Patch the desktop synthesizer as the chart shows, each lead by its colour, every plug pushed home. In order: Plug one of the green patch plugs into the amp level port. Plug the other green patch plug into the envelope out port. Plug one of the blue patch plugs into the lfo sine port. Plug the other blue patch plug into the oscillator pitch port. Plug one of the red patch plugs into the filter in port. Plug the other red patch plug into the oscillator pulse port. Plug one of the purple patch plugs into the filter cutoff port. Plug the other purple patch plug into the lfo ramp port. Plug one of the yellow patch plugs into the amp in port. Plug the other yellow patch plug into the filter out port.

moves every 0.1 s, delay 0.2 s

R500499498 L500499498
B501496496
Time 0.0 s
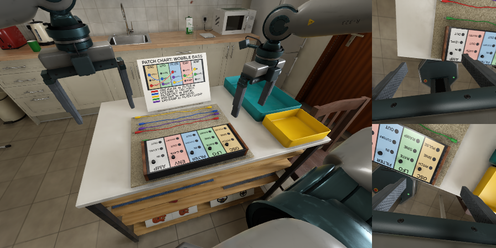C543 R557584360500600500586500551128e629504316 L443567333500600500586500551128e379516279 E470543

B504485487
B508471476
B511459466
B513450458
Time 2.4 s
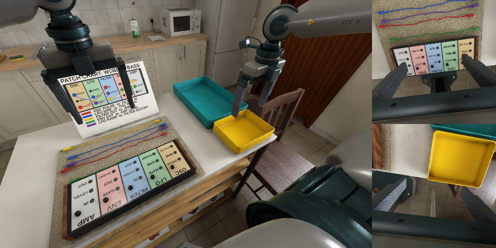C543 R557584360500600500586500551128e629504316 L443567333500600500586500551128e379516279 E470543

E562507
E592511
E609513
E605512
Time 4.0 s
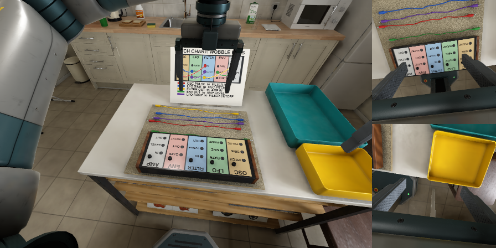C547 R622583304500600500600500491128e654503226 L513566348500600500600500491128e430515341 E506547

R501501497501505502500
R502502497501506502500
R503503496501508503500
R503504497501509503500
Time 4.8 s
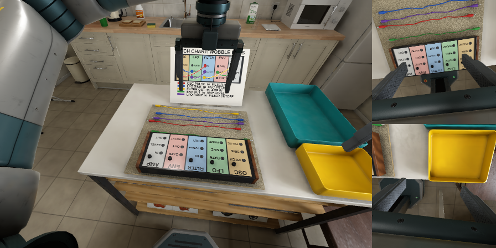C547 R624586303493600503596507474128e657509221 L513566348500600500600500491128e430515341 E506547

R500510497500514506500e509525493
R499511498500515507500e509528494
R497513500500516508500e509530496
R495514501499516509500e510533497
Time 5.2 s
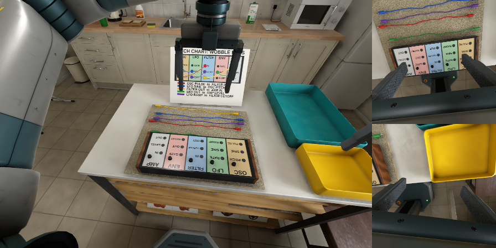C547 R624590302486599505589515458128e660518218 L513566348500600500600500491128e430515341 E506547

R493515503498516509500e510534500
R491515504498516509500e509536503
R488516506497516509500e509537506
R485516508497516510500e508539509
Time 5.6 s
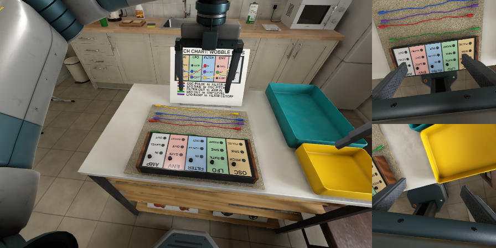C547 R623595304476597507577524441128e663529217 L513566348500600500600500491128e430515341 E506547

R483516510496515510500e507538514
R480516512495515510500e506537518
R477515514495514509500e506537522
R475513516494513509500e504535524
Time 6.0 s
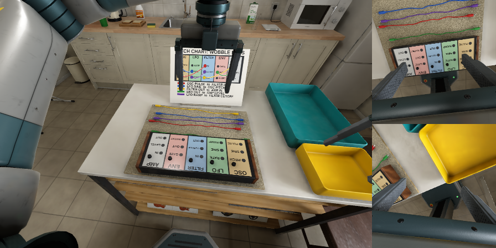C547 R617601307466594508561529426128e666541220 L513566348500600500600500491128e430515341 E506547

R473511517494512508500
R471510518493511508500e502530531
R469509519492511507500e500526535 Le502500500
R468507519492510506500e498522538
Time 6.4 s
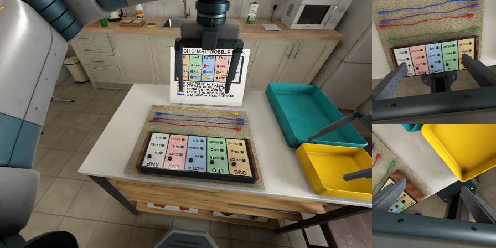C547 R607607314456590506544528414128e667553229 L513566348500600500600500491128e430515341 E506547

R466505520491510504500e498517540
R464502521491509503500e495514546
R466501520491508501500e494508545
R467500519491508500500e493503544
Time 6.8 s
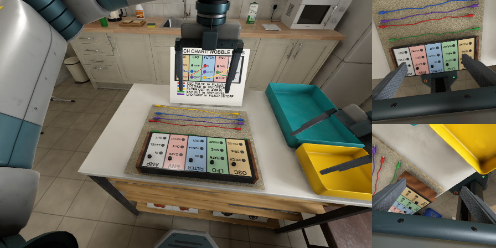C547 R597608320452588503534521408128e666559242 L513566348500600500600500491128e429515341 E506547

R469499518492508499500e491497544
R470498519493507497500e490494544
R471497520493506496500e487492547
R472496521494506494500e485488548
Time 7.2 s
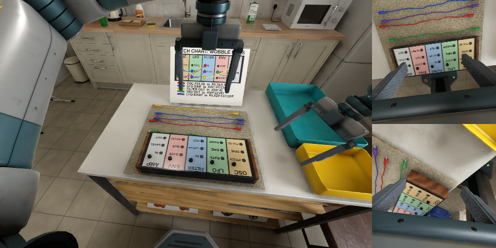C547 R587608327453588497525510404128e663558257 L513566348500600500600500491128e430514340 E506547

R473495522494506493500e483485548
R475495521495506491500e482480545 Le501502501
R478494521496506490500e481476542
R481493519498507489500e479474540
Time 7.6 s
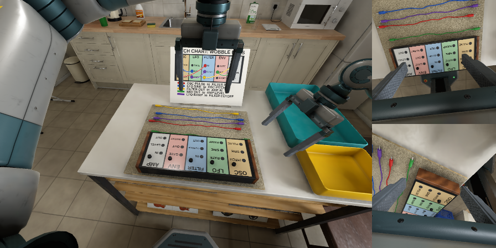C547 R577608335460591493518501402128e657554273 L513566348500600500600500491128e430515340 E506547

R484491518499507489500e480472534
R487491517499507489500e479472532
R490491516499507489500e479472529
R492490515500507489500e479472526
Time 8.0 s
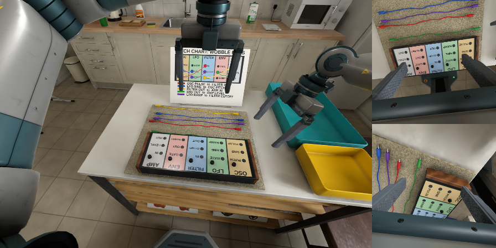C547 R572605341472596493510496401128e651544286 L513566347500600500600500491128e430514340 E506547

R494490514501507489500e479472523
R496490513501506489500e481473519
R497490512502506490500e481474517
R498490511502506491500e482475514
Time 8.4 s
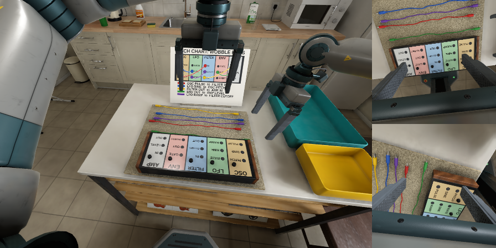C547 R570602347484599495501495400128e644534294 L513566347500600500600500491128e430515340 E506547

R499490509502506492500e484477511
R500491508502505493500e486480509
R501492506502504494500e487483508
R500493505502503495500e489487507
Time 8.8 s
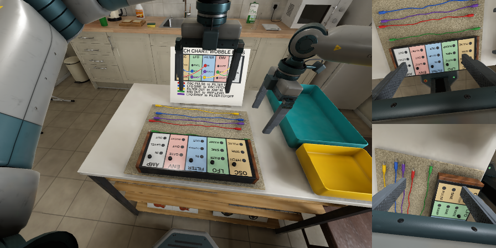C547 R570599351494600498493497400128e639525297 L513566347500600500600500491128e430514340 E506547

R500494504501503496500e491490506
R500495502501502497500
R500497501
hold
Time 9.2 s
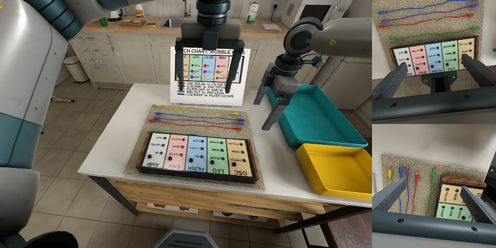C547 R570598352499600500490499401128e636521299 L513566347500600500600500491128e430514340 E506547

hold
hold
hold
R497498498
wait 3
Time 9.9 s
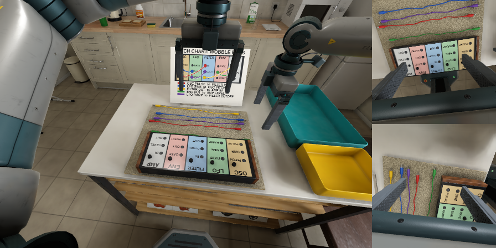C547 R570597353500600500489500401128e635521299 L513566347500600500600500491128e430515340 E506547

R499498499500500499460 L498499499500499500460
R499498499500500499460 L495499500502497501460
R499499499500500500460 L491499501503493502460
R499500499500500500460 L484502504506488504460
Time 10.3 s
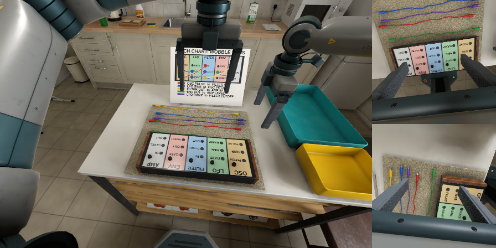C547 R570597352500600500489500401088e635521299 L512566348499600501600501493086e430514340 E506547

R499501499500500500460 L477506506507484506460
R499504499500500500460 L471513508509482507464
R498507499 L468521509509481507500
R498509499500500500460 L468527509509481507500
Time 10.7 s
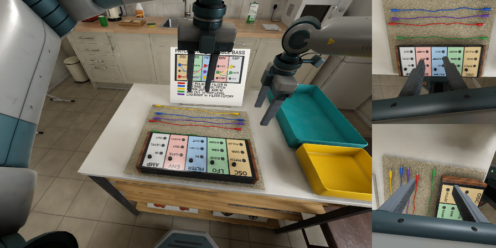C547 R570598353500600500489500401058e635521299 L505569350491599509599508513018e427512339 E506547

R499510499500500500470 L468529509509480507500
R499510499 L468530509509480507500
R499510499 L468531509509480508500e494505501
R499510499 L468531509509481508500e497496498
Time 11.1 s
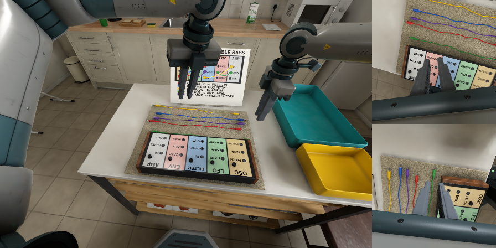C547 R570602352500600500489500401018e635523300 L495578353481597515593513534018e423513339 E506547

R499510499 L467531509509481508500e499493497
R500510499 L467530509509481507500e500498499
R500510498 L468530509509480507500
R499510499 L468531509509480507500
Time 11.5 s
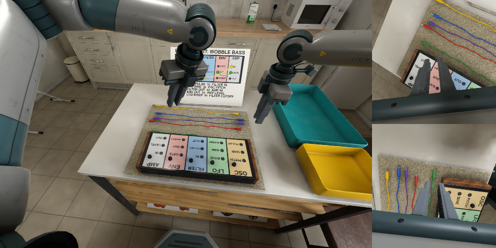C547 R570605353500600500489500401018e636525300 L484590357468593519581516556018e422512338 E506547

R499510499 L468531510509480507500
R499510499 L468531509510481507500
R499510499501500499500 L468530509510481507500
R499510499 L468530509509481508500
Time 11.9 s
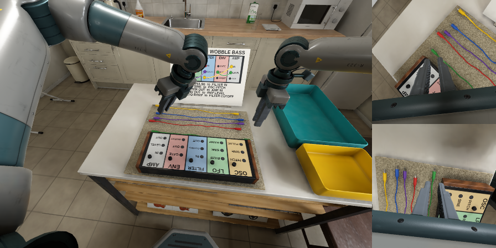C547 R570610352500600500489500401018e636527301 L472602361454586520561515578018e422517340 E506547

R499510499 L470530509509481507500
R499510499e499505503 L476531507509481507500
R499510499e498503503 L482531505510481507500
R499510499 L489531502510480508500
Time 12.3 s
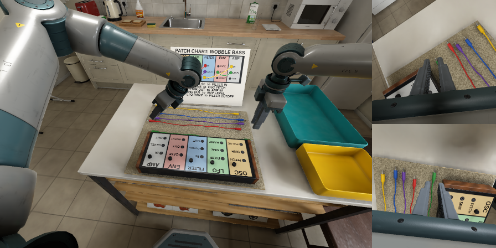C547 R570613352501600500489500401018e636529302 L463612364443581517542511590018e423524342 E506547

R500510499 L495531500509481507500
R500510499 L499530499508483506500
R499509499 L499528498507485505500
R499507499 L499521499505490504500
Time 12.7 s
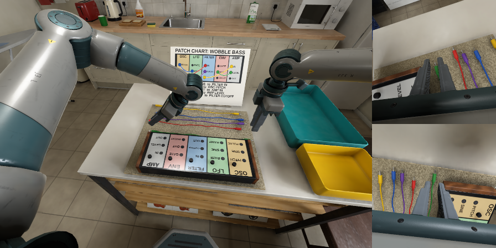C547 R570617352501600500489500401018e635530302 L460623364433574511519504598018e431533345 E506547

R498504499 L499514499
L499507499
hold
R499499499
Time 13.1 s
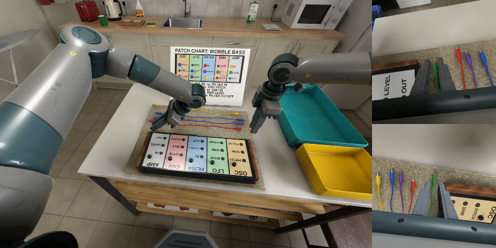C547 R570619352501600500489500401018e635531302 L460629364429571507511500599018e435539347 E506547

hold
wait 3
L499499498
hold
hold
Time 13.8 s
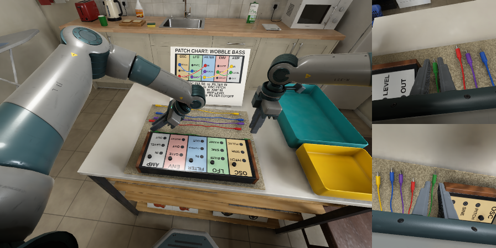C547 R570619352500600500489500401018e635531303 L460629364430571508511500599018e435539347 E506547

hold
L498502499
L498505500
L499511500
L499516500
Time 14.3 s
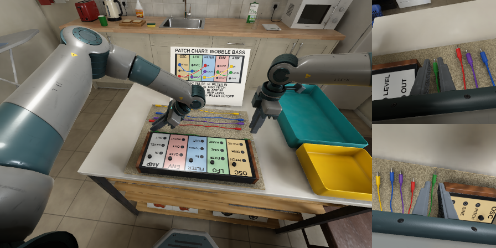C547 R570619353500600500489500401018e635531303 L460630364430571508511500599018e435539347 E506547

L499516499e505509501
L499512499
hold
hold
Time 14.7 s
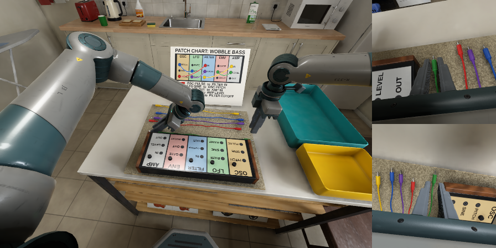C547 R570619352501600500489500401018e635531302 L460635364430571508511500599018e436542347 E506547

hold
L499500499500500500482
hold
hold
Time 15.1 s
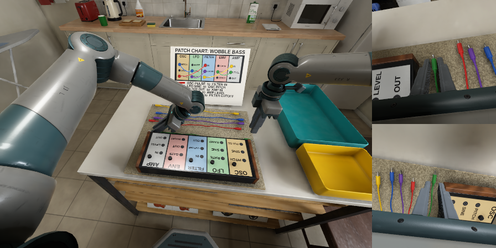C547 R570619352501600500489500401018e635531303 L460636364430571508511500599011e437542347 E506547

hold
L499499499
R499499499500500499500 L500498499500500499500
R499500499499500494500 L501495499500500495500
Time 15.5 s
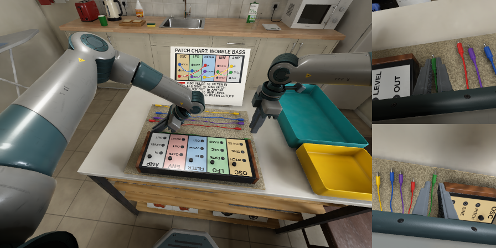C547 R570619353500600500489500401018e635531303 L460636364430571508511500599011e437542347 E506547

R499500499499500488500 L503492499499500490500
R498502499498500482500 L504489499498500484500
R498505499498500479500 L504487499498500479500
R499508499497500477500e451491536 L505486498497500477500
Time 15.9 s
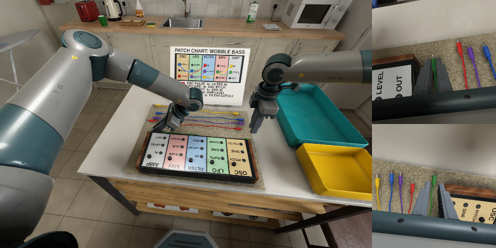C547 R570620352512599499489500401018e629529308 L461634364437577507511500599011e431539346 E506547

R500511499497500477500 L506485498497500476500
R500511499498500476500 L506485498497500476500
R499513499498500477500 L506486498497500475500
R499512499498500477500 L505488498497500475500
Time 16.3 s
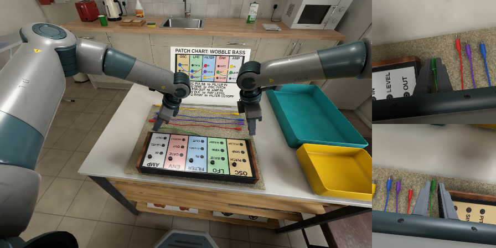C547 R570624352539592495489500401018e613527319 L464629364461592504511500599011e413536343 E506547

R499512499498500477500 L503491499497500476500
R500510499498500479500 L501495499498500478500
R500507499498500482500 L501498499498500482500
R501504499499500488500 L501499499499500487500
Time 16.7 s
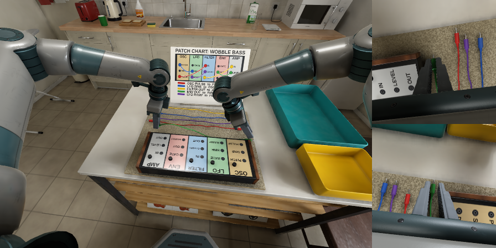C547 R570629352564576493489500401018e595531329 L465626364492600501511500599011e395538336 E506547

hold
R501500499500499498500
hold
hold
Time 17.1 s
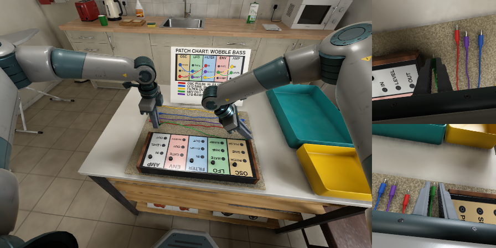C547 R570630352570571492489500401018e588533331 L465626364500600500511499599011e388540333 E506547

R500499499500500500500
hold
hold
L501499498
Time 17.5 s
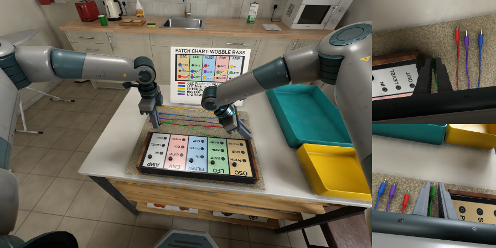C547 R570630352570571492489500401018e588533331 L465626364500600500511500599011e388540333 E506547

hold
hold
L501499499
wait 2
R501502499500501500500
R501506499500502500500
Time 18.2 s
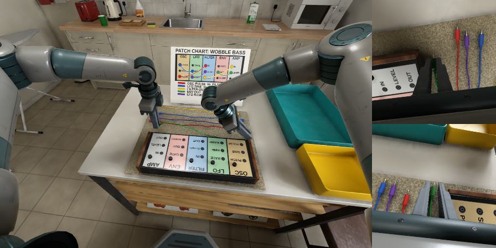C547 R570630352570571492489500401018e587533331 L466626364500600500511500599011e388541333 E506547

R501512498
R501516499501502500500
R500515499
R500511499
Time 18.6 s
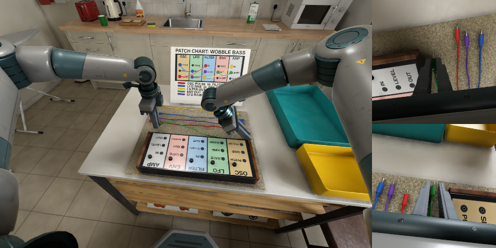C547 R570634352570571491487500401018e587536332 L466626364500600500511500599011e388541333 E506547

R500506498
hold
R501500499
R501500499500500500482
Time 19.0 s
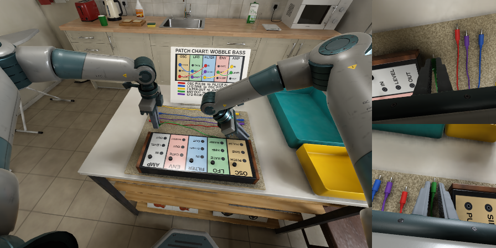C547 R570636352570571491487500401018e586538333 L466626364500600500511500599011e388541333 E506547

hold
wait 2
L501499499500500499500
L502499499499500496500
L503499499499500492500
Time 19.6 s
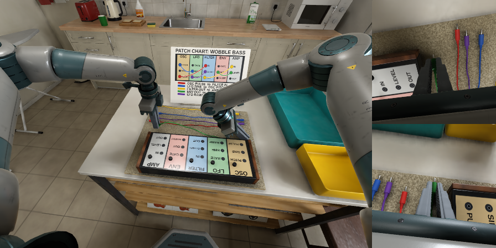C547 R570636352570571491487500401010e586538333 L466626364500600500511499599011e388541333 E506547

R500499499 L505499498498499486500
R500498499 L508498498498500480500
R500493499500500502500 L510494498497500477500e470518481
R500486499501500505500 L511489498497500476500
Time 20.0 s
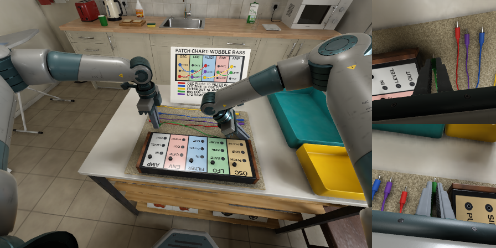C547 R570636352570571491487500401010e586538333 L467626364511599499511500599011e381544329 E506547

R499474499501500511500 L511480497497499476500
R496464497502500517500e536468482 L511472496497499476500
R486456495503500521500 L510466492497500476500
R474453492503500523500 L508464489498500476500
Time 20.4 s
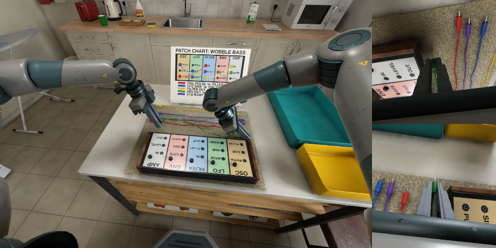C547 R570631352564576492487500401010e594531329 L470622363539592495511500599011e371550321 E506547

R461452490503500523500 L505464485498500477500
R453451489503500523500 L504464483498501480500
R449453488503500523500 L503465481498503486500
R448456487502501524500e514483486 L503467480498505492500
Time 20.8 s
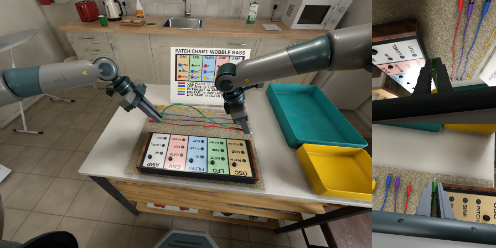C547 R560615350542591495487501401010e605520322 L473610360563578493511500599011e361554312 E506547

R448465486502501524500 L504474480499506497500
R447475486502500524500 L504481480499506499500
R447487486501497524500 L504489480500507500500
R446495487500495523500 L503495480500507500500
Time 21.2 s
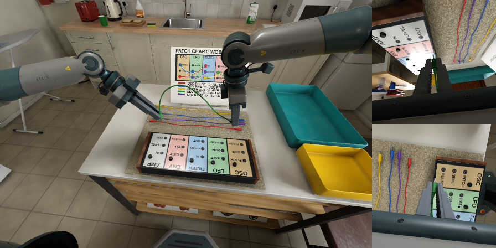C547 R541600346515599498487500401010e610516317 L474600353570571489516500599011e359553309 E506547

R446500487499493523500 L503499480500507500500e500499501
R446503487499492523500 L503502480499507500500e501499501
R447508487499491523500e503530508 L503507480499507500500
R447513487499490523500 L503511480500507500500
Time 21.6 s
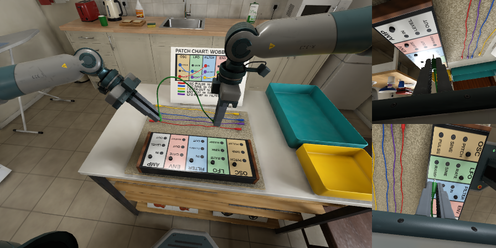C547 R522598341488599499493498400010e612522319 L474598347569571483524500597011e359553309 E506547

R450517488499490523500 L503516481500506500500
R455520489499490522500 L503518484500506500500
R468522491499490522500 L502520487500506500500
R480523494499490522500 L502521492500507500500
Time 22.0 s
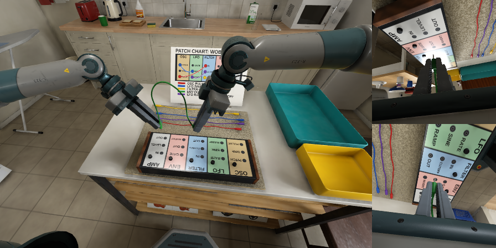C547 R502603337460591494508496400010e612535322 L475604340567571477532501595011e359555309 E506547

R491524496498491523500 L502522495500507500500
R497523498498491522500 L502521498500506500500
R500522499499493517500 L501520498500504501500
R500519499500495511500 L500519499501503501500
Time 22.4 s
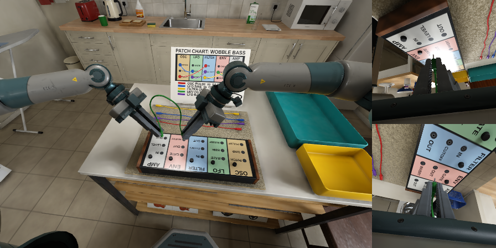C547 R497610336441580487519498402010e619555319 L476610338565570472539501592011e361559311 E506547

R500515498500497506500 L500515498
R500510498 L500510499
R500506499 L500505499500500500500
R501502499
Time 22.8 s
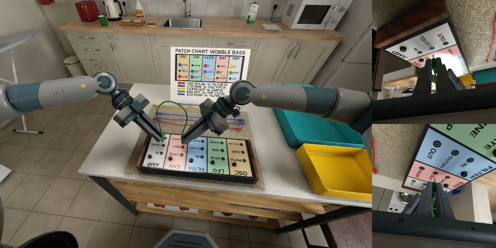C547 R497617336432571482525500403010e622565316 L476617337564571470543500590011e361562312 E506547

hold
hold
hold
hold
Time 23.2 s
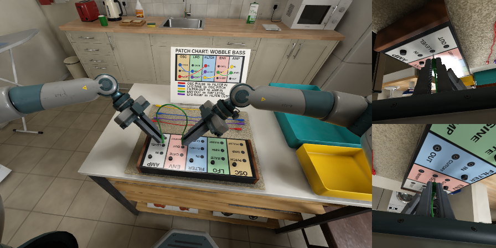C547 R497618336432571482525500403010e622566316 L476618338564571470542500591011e361562312 E506547

hold
R501499499
R502499499e501497500
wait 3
R499500498 L500500499
